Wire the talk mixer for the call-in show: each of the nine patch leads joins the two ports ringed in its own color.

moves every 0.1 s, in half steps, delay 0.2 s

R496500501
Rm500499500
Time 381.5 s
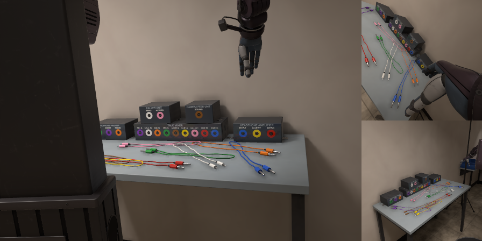C511 R544518471499600500509500600081t513490603i518589604m503590605r489590602l476588586e538426402

Ri498500500m500484499r500491501l500498501
Ri496500500m500463488r500464495l502480506
Ri496500500m501453468r502446473l505455497
Ri497500500m502465463r502457456l506449473
Rl503468461
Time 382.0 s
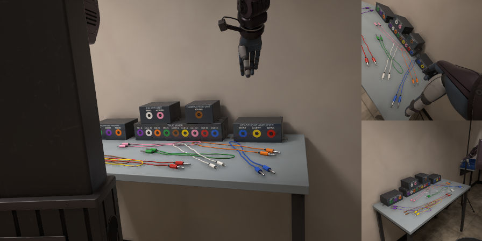C511 R544518471499600500509500600068t513490603i514589604m504552592r490553596l478565591e538426402

Rm501496489l502490471
Rm500499494
Rr500500496l501500495
R498502501m500500497r500501497
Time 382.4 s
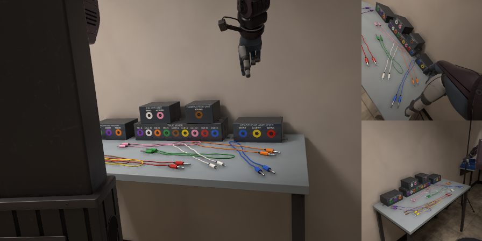C511 R544518471499600500509500600060t513489603i513589604m505536565r491533559l482532554e538426402

R498510501r500501497l500501498e501510504
R496522501l500500499e501522502
R496534501e501534502
R496544501e503546501
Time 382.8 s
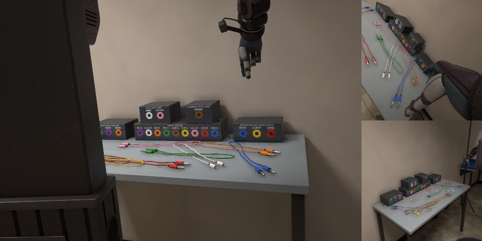C511 R544520471499600500509500600061t513489603i513589604m505536563r491534556l482533551e538428402

R497550503e504554499
R497550503e503552501
R498548501e501548502
R498544501e501542502
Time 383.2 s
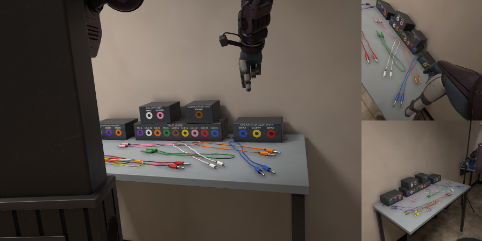C511 R544530471499600500509500600061t513489603i513589604m505536563r491534556l482533550e539439401

R498540501e501540502
R496540501e501540502
R496542501e499540503
R496546501e501546502
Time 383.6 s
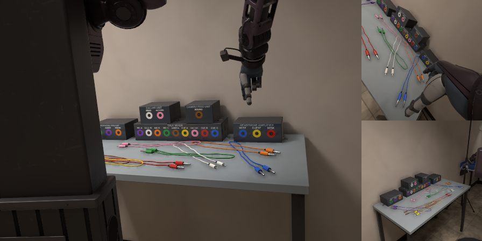C511 R544539471499600500509500600061t513489603i513589604m505536563r491534556l482533550e539448401

R498544501e501542502
R498544501e501542502
R498542501e501542502
R496540501e501540502
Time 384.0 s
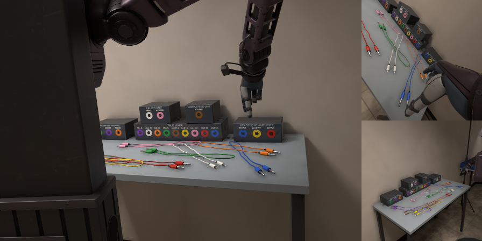C511 R544548471499600500509500600061t513489603i513589604m505536563r491534556l482533550e539457401

R496538501e501538502
R496540501e501538502
R498540501e501540502
R498540501e501538502
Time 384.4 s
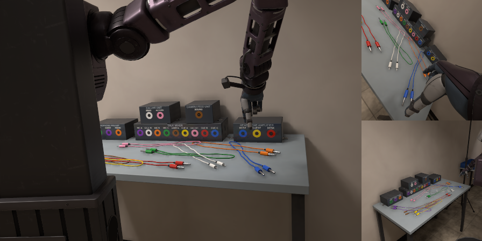C511 R544556471499600500509500600061t513489603i513589604m505536563r491534556l482533550e539465401

R499538503e499538503
R496538501e498536505
R496532501e496528508
R496522501e498518505
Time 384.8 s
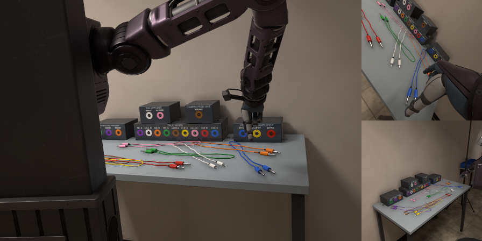C511 R544565471499600500509500600061t513489603i513589604m505536563r491534556l482533550e539473401

R498510501e499510504
R498504501e501504502
Re501502504
hold
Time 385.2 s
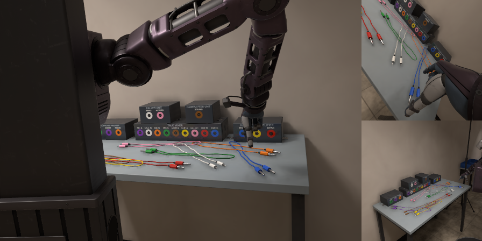C511 R544567471499600500509500600061t513489603i513589604m505536563r491534556l482533550e538476402

hold
R498494501t500509501i500492501
R496486501t500512501i500489501
R496482501t500514501i500485501
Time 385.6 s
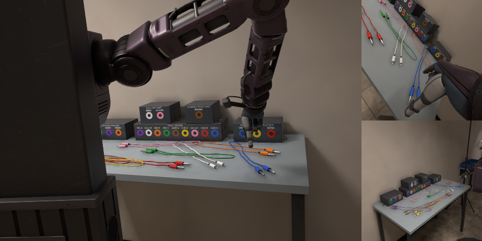C511 R544567471499600500509500600057t513491604i513587605m505536563r491534556l482533550e538475402

R496484501t500512500i500487500
Rt500512500i500488500
Rt500507500i500494500
Rt501523496i502478496m500500498r500500498l500500498
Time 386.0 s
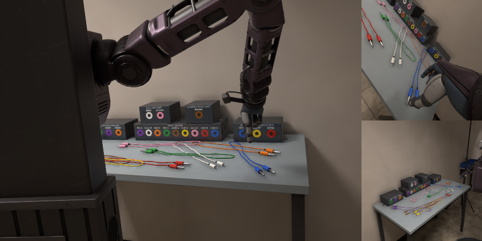C511 R544564471499600500509500600032t513508605i513569605m505536563r491534556l482533550e537471404

Rt500503500i500498500m500501500r501500500l500500499
Rt501516497i501485497m500500499r500500499
Rt500492501i499509501m500500501r500500501l500500501
hold
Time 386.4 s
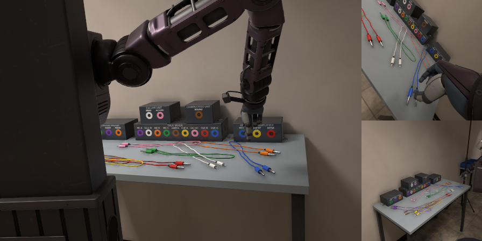C511 R544564471499600500509500600014t513521604i514557604m505537562r492534555l482533549e537471404

Rt499490501
hold
hold
hold
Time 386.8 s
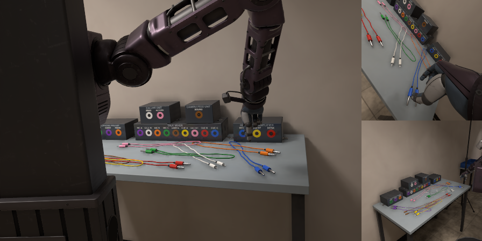C511 R544564471499600500509500600024t513514604i513564605m505537562r492534555l482533550e537471404

hold
B502502500
B508507500
B517515500
B526522499
B534529499
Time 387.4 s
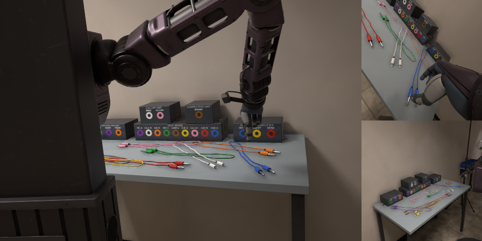C511 R543564473499600500509500600024t513514604i513564605m505537562r492534555l482533550e534471407

B540535499
R496500501 B545539499
B548542499
B550543499
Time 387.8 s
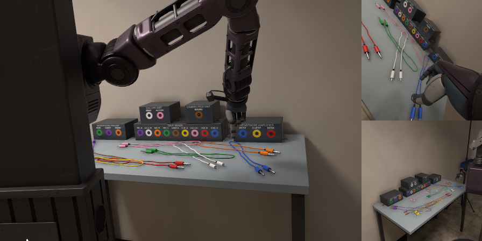C511 R531564489499600500510500600024t513514604i513564605m505537562r492534555l482533550e521471424

B549543498
B547541498
B544538499
B539534500
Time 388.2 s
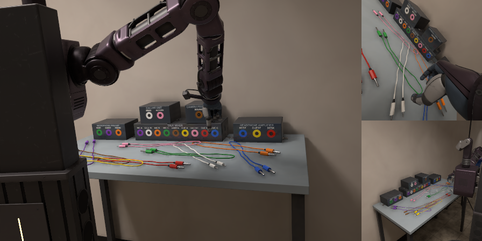C511 R515564512499600500510500599024t513514604i513564605m505537562r492534555l482533550e505471447

B533529499
B525522499
B517514499
B508507500
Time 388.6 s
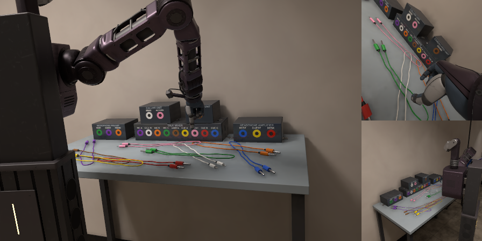C511 R502564529499600500510500599024t513514604i513564605m505537562r492534555l482533550e494471462

hold
hold
R497498499
hold
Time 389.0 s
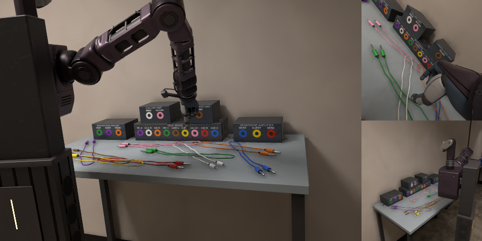C511 R501564532499600500510500599024t513514604i513564605m505537562r492534555l482533550e492471465

hold
E495501
E476505
E452510
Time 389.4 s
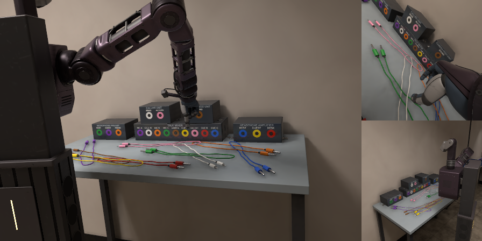C511 R500564532499600500510500599024t513514604i513564605m505537562r492534555l482533550e492471464

E436514
E442512
hold
hold
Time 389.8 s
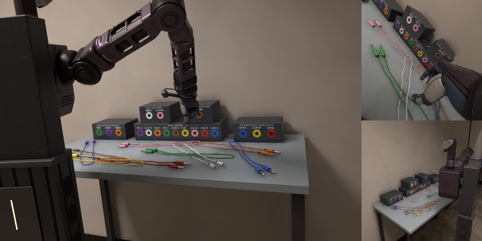C511 R500564532499600500510500599024t513514604i513564605m505537562r492534555l482533550e492471464

hold
hold
hold
hold
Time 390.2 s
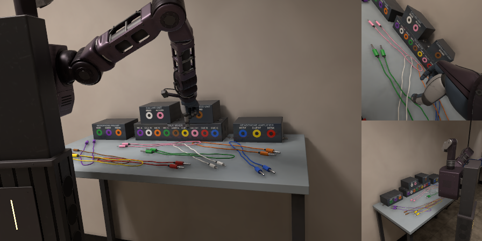C511 R500564532499600500510500599024t513514604i513564605m505537562r492534555l482533550e492471464

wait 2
R495502504500504503500
R491504504502508509500
R484506509502516516500
R480508513504522522500
R474510519506528531500
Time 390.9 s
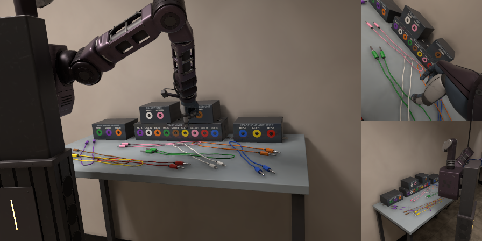C511 R499565533494600501516500599024t513514604i513564605m505537562r492534555l482533550e493473464

R468512524504534539500e513528508
R462512529504540545500e514532509
R456510535503546550500
R450510540500548557500
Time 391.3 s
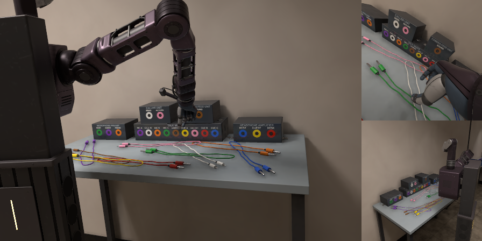C511 R492567537469595508538504592024t513514604i513564605m505537562r492534555l482533550e495479464

R445508546499552566500
R444504552496554571500
R440500557492556576500
R436498561487558580500e517550530
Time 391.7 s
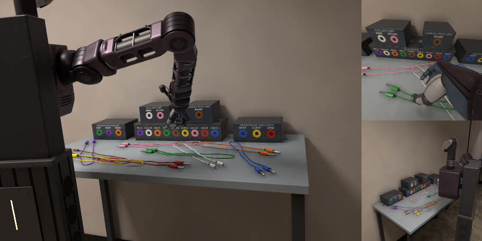C511 R481568547437573525562528573024t513514604i513564605m505537562r492534555l482533550e499488466

R431494562482556583500e516556531
R430490563476554585500e514552539
R430486563469554586500e514544549
R427484562464552585500e512538556
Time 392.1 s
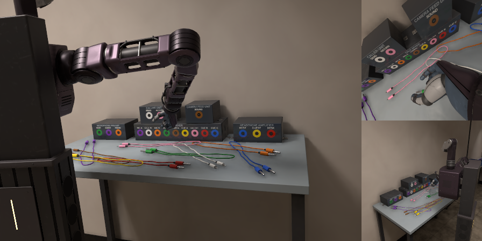C511 R467565560419534548556571542024t513514604i513564605m505537562r492534555l482533550e502499473

R424482559457548582500e506532561
R424480552452544579500
R425478546446542575500
R426478541440540570500e502512569
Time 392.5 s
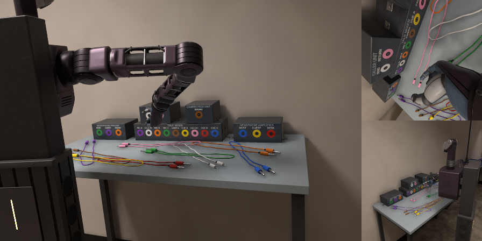C511 R453561573429506570512599503024t513514604i513564605m505537562r492534555l482533550e504506485

R425478534435538564500e498500574
R426478525432536556500
R431478514430536550500e493480570
R438478507428534541500
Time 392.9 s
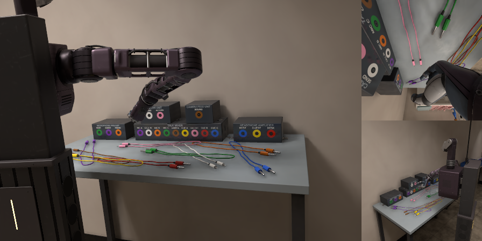C511 R439556581447512584463586464024t513514604i513564605m505537562r492534555l482533550e503507500

R443476500428534534500
R448478494430534527500
R454476489433534520500
R461476484435532516500e477432550
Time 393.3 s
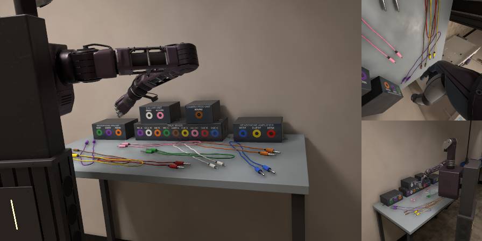C511 R428553581461543581433548443024t513514604i513564605m505537562r492534555l482533550e500502512

R468478481438532511500e475422544
R475476484444534505500
R478478481447532502500
R483478480453530500500
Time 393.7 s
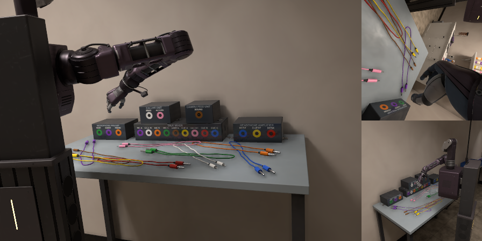C511 R422550577474573564417517447024t513514604i513565605m505537562r492534555l482533550e496489521

R486482481459528498500
R488482484463526498500
R492484486469524496500
R493486488475520496500
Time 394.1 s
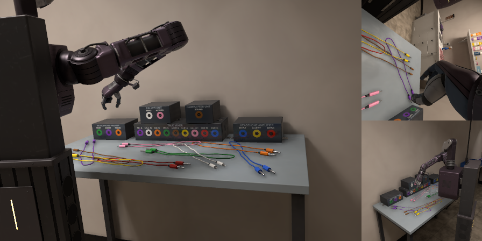C511 R419546573485589543408503462024t513514604i513565605m505537562r492534555l482533550e492482524

R494490489483516498500e488476504
R495492494487510500500
R498496497492506499500
hold
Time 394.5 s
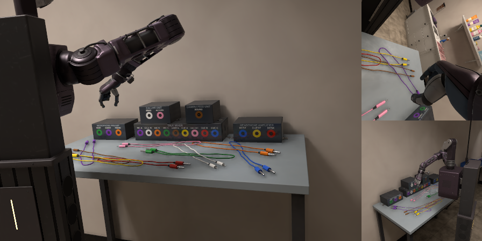C511 R419544570491595530404500473024t513514604i513565605m505537562r492534555l482533550e490477525

hold
hold
R500510503506500501500
R503524510508500501500e508524501
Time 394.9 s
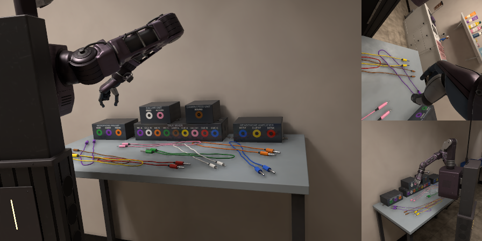C511 R419544570492595529403500474024t513514604i513565605m505537562r492534555l482533550e490476526

R507544522515500504500e515548504
R511562532521500504500e520570503
R515576536525500506500e522586499
R516584541528500507500e517592500
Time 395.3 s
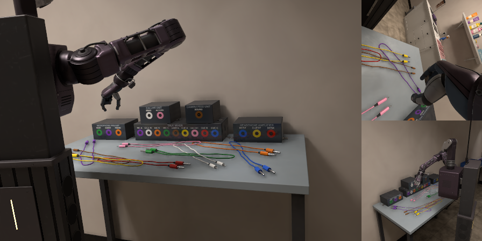C511 R420552575490592538403500474024t513514604i513565605m505537562r492534555l482533550e492485527

R517586542528500507500e512588499
R517586542528500507500
R516582541528500507500
R515574536526500505500
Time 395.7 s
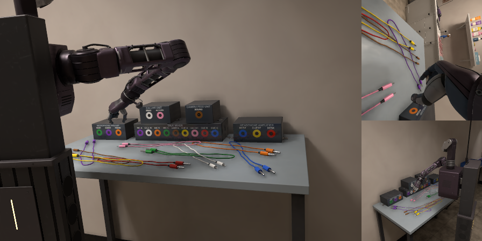C511 R424569584485582555404500474024t513514604i513565605m505537562r492534555l482533550e494503527

R510556527521500504500
R506536515512500503500
R502516506
R500504503503500500500
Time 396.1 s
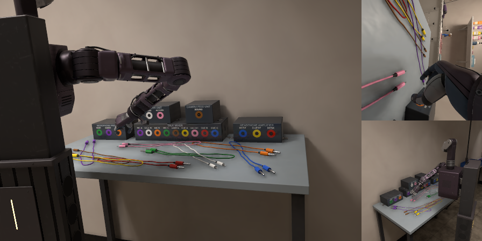C511 R426581590482574565404500474024t513514604i513565605m505537562r492534555l482533550e494516526

hold
R497498500
hold
hold
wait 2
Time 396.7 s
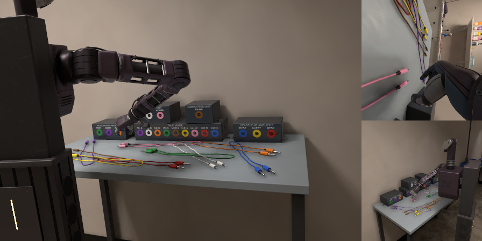C511 R426582591482573566404500474024t513514604i513565605m505537562r492534555l482533550e494517525

hold
R498498497
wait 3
R496510505500502500500
R496524511
R496538511499502498500
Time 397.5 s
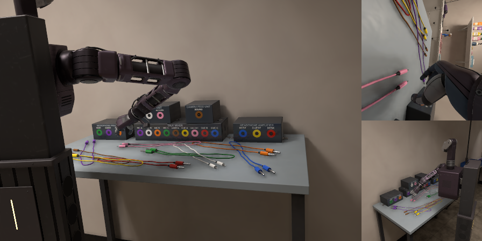C511 R426583591482573566403500474024t513514604i513565605m505537562r492534555l482533550e493517526

R496546508499502498500
R496540505
R498530501500502500500
R499516498500508500500
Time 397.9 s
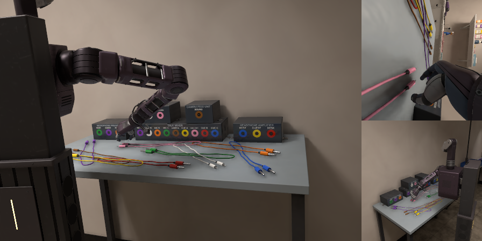C511 R426592593483573566403500475024t513514604i513565605m505537562r492534555l482533550e491523528

R497506500500516500500
R494500499500526500500
R494498499500532500500
R497498500501538502500
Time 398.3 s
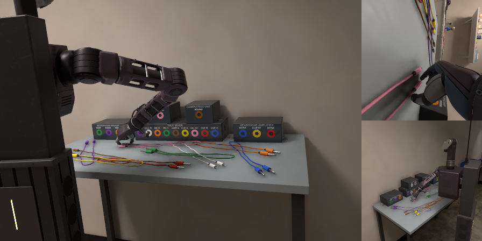C511 R426593593490573567401500486024t513514604i513565605m505537562r492534555l482533550e490521530

R501498502500540500500e477456542
R504500499499540498500
R506500498499538498500
R506500498502538499500e492506509
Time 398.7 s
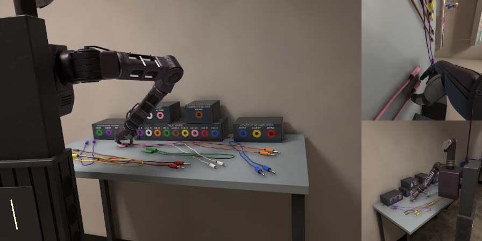C511 R427593593509573567401500513024t512514604i513565605m505537562r492534555l482533550e486511539

R504500499500540500500e497520500
R504500499500540500500
R507498500500538500500e496526498
R507498500502538499500e499528496
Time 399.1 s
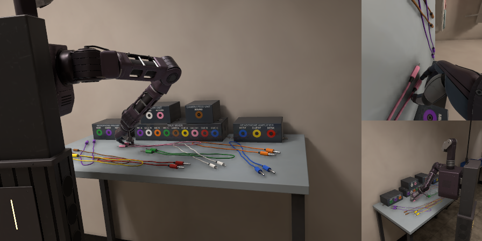C511 R429593593527573562408500540024t512514604i513565605m505537562r492534555l482533550e484513540

R509500498500538500500e495534496
R509500498500538500500
R512500499500538500500
R512500499500538500500
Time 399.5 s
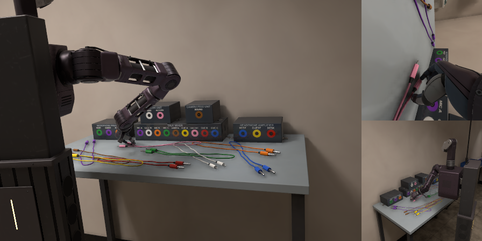C511 R432593593543573553422500563024t512514604i513565605m505537562r492534555l482533550e483519540

R514498499500536500500
R520498497500524497500
R525496494
R518488494500492500500
